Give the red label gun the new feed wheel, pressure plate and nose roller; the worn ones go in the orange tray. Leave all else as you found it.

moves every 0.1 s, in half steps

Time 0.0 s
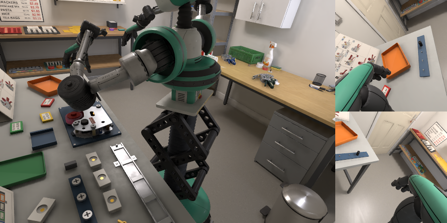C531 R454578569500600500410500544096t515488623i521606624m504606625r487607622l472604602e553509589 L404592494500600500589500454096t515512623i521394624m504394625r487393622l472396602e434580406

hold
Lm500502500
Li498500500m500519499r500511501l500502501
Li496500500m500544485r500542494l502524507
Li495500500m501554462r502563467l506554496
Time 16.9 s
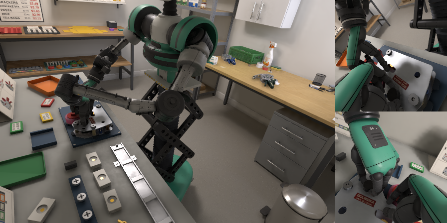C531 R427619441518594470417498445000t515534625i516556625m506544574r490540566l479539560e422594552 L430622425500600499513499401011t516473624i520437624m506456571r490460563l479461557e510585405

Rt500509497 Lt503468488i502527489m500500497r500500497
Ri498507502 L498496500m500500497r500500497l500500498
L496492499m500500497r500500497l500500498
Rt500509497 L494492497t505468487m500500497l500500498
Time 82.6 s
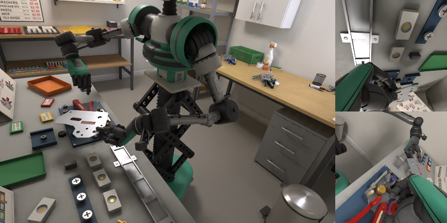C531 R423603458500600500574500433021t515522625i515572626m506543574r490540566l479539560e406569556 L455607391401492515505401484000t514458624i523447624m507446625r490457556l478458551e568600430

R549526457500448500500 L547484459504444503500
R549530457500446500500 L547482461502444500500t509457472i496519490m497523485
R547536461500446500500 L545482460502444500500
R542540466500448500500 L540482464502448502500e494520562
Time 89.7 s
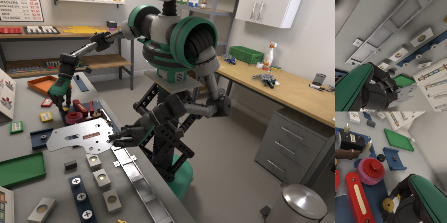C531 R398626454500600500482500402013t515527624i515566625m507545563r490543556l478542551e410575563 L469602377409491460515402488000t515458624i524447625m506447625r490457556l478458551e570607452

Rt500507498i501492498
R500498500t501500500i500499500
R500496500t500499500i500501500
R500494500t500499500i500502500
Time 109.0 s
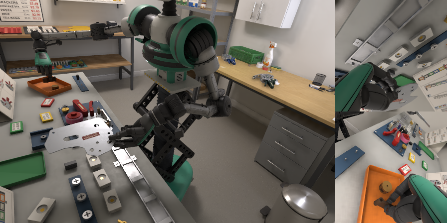C531 R348623523500600500557500418000t515539624i516554626m506545563r490543556l478541551e407563572 L469602377409491460515402488000t516457624i526446625m506447625r490457556l478458551e570607452

R500530500
R500518500
hold
hold
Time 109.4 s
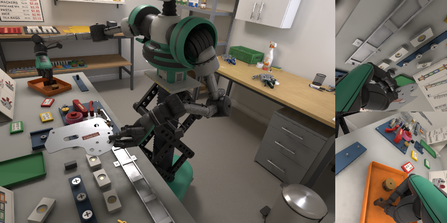C531 R347626523499600500557500418000t515539624i516554626m506545563r490543556l478541551e407565570 L469602377409491460515402488000t516457624i526446625m506447625r490457556l478458551e570607452

hold
R500498500t501508497i501492497
Rt500499500i500499500
R500496500i500501500
R500494500t500499500i500501500
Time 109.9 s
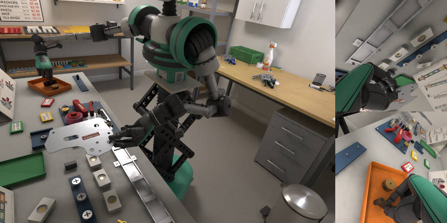C531 R347626523499600500557500418000t515537625i516555626m506545563r490543556l478541551e407565570 L469602377409491460515402488000t516457624i526446625m506447625r490457556l478458551e570607452

R500492500t500499500i500502500
R500490500t500498500i500503500 Lt506458472m498522486
R502484500t500493500i499508500m500499504r500499504l500499502
R502476500l501498505
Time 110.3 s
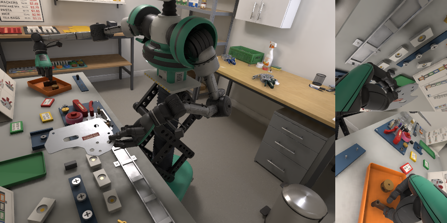C531 R347624523499600500557500418003t514534625i516559626m506545564r490543557l478541552e407564571 L469602377409491460515402488000t516457624i526446625m507447625r490457556l478458551e570607452

R500460500t500496500m500499508r500498507
R500444498t501499500m500500505
R500432498i500500499m500501504r500500503l500500502
R502434500m500500502r500500502
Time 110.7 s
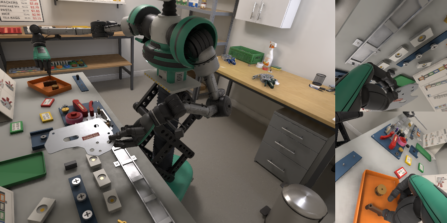C531 R347612523499600500557500418009t515530625i515563626m507544571r490541564l479539557e407561573 L469602377409491460515402488000t516457624i526447625m507447625r490457556l478458551e570607452

R502456500m500500502r500500502l500500502
R500482500500500498500m500500502
R500498500m500500502l500500502
hold
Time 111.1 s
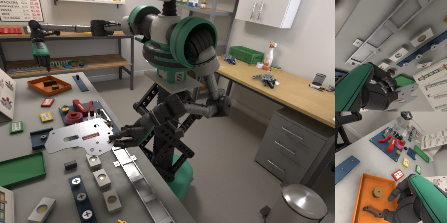C531 R347608523500600500557500418008t515530625i516563625m507544574r490541565l478539559e406559574 L469602377409491460515402488000t516457624i526447625m507447625r490457556l478458551e570607452

Rr500499501
hold
B500500503
B500501511
B501501524
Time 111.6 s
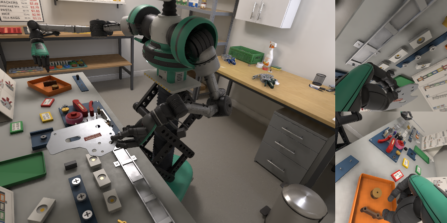C531 R347608520500600500559500419008t515530625i516563625m507544574r490540566l478539560e406559573 L471602376410491458515402489000t516457624i526446625m507447625r490457556l478458551e570607453

B501502537
B502502550
B502503560
Li493519490 B502504569
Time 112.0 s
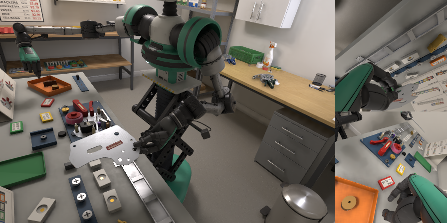C531 R347608495500600500570500429008t515530625i516563625m507544574r490540566l478539560e398559557 L491602371417491445516402491000t516457624i526447625m507447625r490457556l478458551e577607460

B502504575
B503504580
B503504582
B502505582
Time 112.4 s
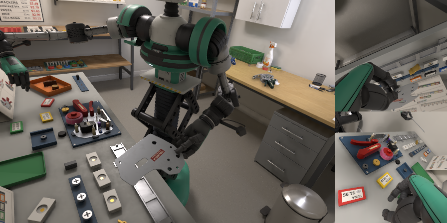C531 R355608456500600500584500446008t515530625i516563625m507544574r490540566l478539560e391559529 L523602368431491428518402495000t516457624i525447625m507447625r490457556l478458551e586607474

B502504579
B502504574
B502503567
B502503558
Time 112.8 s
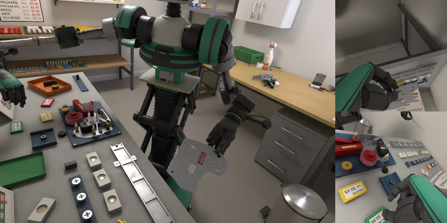C531 R369608424500600500593500464008t515530625i516563625m507544574r490540566l478539560e389559502 L551602372447491415519402499000t516457624i525447625m507447625r490457556l478458551e592607489

B502502547
B501502534
B500501521
B500501510
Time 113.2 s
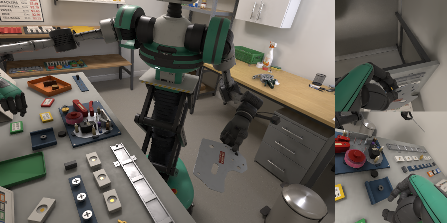C531 R377608411500600500596500473008t515530625i516563625m507544574r490540566l478539560e391559488 L563602375455491411519402500000t516457624i525447625m507447625r490457556l478458551e594607497

B501500510
B503499520
B504498534
B505497546
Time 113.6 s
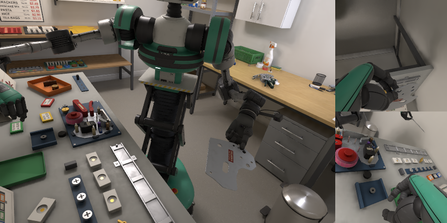C531 R383608401500600500598500479008t515530625i516563625m507544574r490540566l478539560e391559481 L571602378461491408519402502000t516457624i525447625m507447625r490457556l478458551e593607501

B507497557
B508496566
B508496574
B509496579
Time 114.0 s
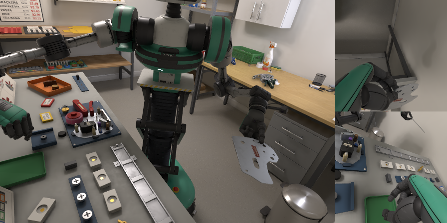C531 R402608376500600500600500498008t515530625i516563625m507544574r490540566l478539560e395559457 L592602389480491402518402505000t516457624i525447625m507447625r490457556l478458551e590607513

B510496582
Lt505458473i493520490 B510496581
B509496579
B508497574
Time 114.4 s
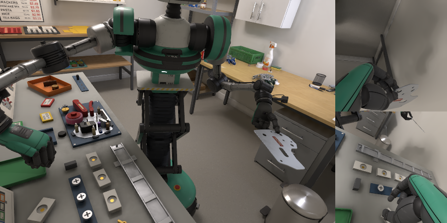C531 R432608351500600500598500521008t515530625i516563625m507544574r490540566l478539560e406559428 L613602406502491400516402509000t516458624i525447625m507447625r490457556l478458551e584607527

B507497567
B507497557
B505497546
B504498534
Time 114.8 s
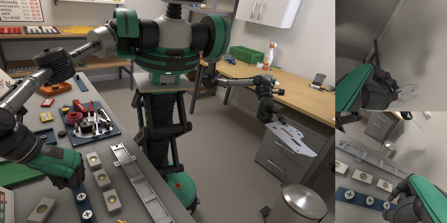C531 R454609338500600500593500536008t515530625i516563625m507544574r490540566l478539560e418559409 L625602421517491402515402511000t516458624i525447625m507447625r490457556l478458551e577607536

B502499520
hold
hold
hold
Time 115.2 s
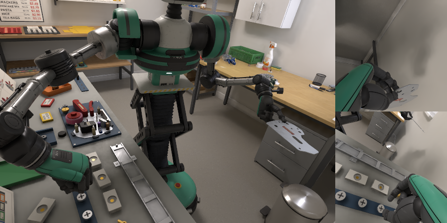C531 R458608337500600500593500538008t515530625i516563625m507544574r490540566l478539560e421559405 L627602423520491402515402512000t516458624i525447625m507447625r490457556l478458551e575607538

hold
hold
R475500514498516502500t500496500i500505500
R451502531494532501500t500490500i500510500
R424502549491546503500t500488500i500512500
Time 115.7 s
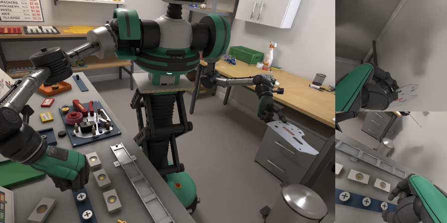C531 R453609339499600498596502528015t515526625i516568625m507544574r490540566l478539560e413559411 L627602423519491402515402512000t516458624i525447625m507447625r490457556l478458551e575607538

R412500559490554502500i499508500
R405498562490560502500
R407498562490560502500
R408500560490560502500
